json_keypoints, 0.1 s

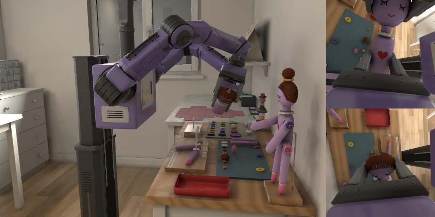R 454 -24 260, -25 -40 -88, -95 -6 30, 73. L 430 68 203, -23 -72 -65, -93 -2 36, 51. Base. Camera 451 -1228 438, -20 96 -19, 98 20 -2
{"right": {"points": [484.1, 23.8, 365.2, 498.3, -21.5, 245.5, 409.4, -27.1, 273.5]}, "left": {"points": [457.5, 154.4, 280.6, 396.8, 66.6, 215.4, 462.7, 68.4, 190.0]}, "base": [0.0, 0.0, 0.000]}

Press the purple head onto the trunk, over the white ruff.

{"right": {"points": [482.5, 23.2, 366.0, 491.4, -20.2, 246.9, 411.7, -24.9, 272.0]}, "left": {"points": [457.4, 146.4, 285.9, 401.6, 58.1, 219.5, 458.4, 59.5, 197.8]}}
